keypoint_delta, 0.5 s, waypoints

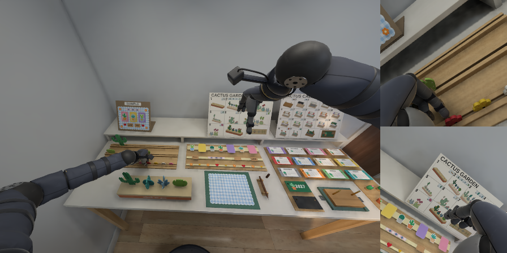R 183 261 339, 0 100 0, 8 0 100, 96, tips 15 -12 123, 21 106 124, 4 106 125, -13 107 122, -28 104 102. L -271 695 452, 4 100 -1, 1 -1 -100, 6, tips 15 -32 124, 15 -61 125, 6 -44 74, -10 -40 66, -21 -39 59. Base. Head 5 41. Camera 728, 0 66 75, 100 0 0

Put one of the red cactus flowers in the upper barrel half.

R500500500 L500500500499500506499499495t500493500i501508500m500500500r500500500l499500499 B500500500 E501501
